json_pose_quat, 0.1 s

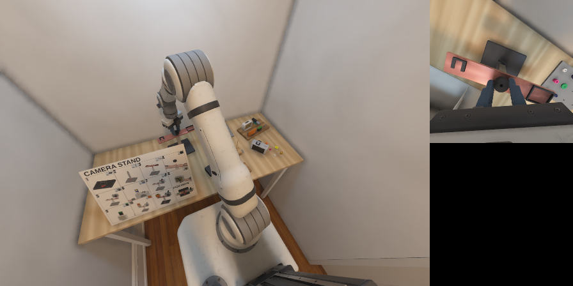R 625 105 174, 2 1 -100, 56 -83 0, 29. Base. Camera -5 121 774, 59 -25 -77, -38 -92 0
{"arm": {"position": [0.625, 0.105, 0.174], "rotation": [0.001, -0.956, -0.294, -0.010], "gripper": 0.029}, "base": [0.000, 0.000, 0.000]}

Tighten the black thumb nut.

{"arm": {"position": [0.624, 0.105, 0.174], "rotation": [0.007, -0.998, -0.054, -0.006], "gripper": 0.000}}
